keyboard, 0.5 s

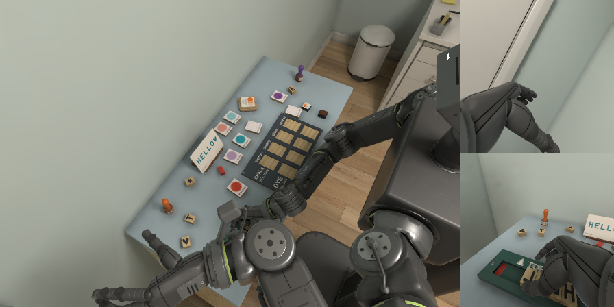R 7 925 305, -29 82 -50, -85 1 52, 28, tips 13 11 104, 13 67 105, 5 37 57, -9 34 51, -19 34 45. L -159 434 100, -89 23 38, 43 20 88, 81, tips 13 10 103, 18 -89 104, 3 -89 105, -11 -90 102, -24 -88 86. Base. Camera 1828, -3 84 54, 100 3 0

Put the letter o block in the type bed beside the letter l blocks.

R> a11 r2 w83 i1 q6 middle 0 0 4 ring 0 0 2 little 0 -1 1
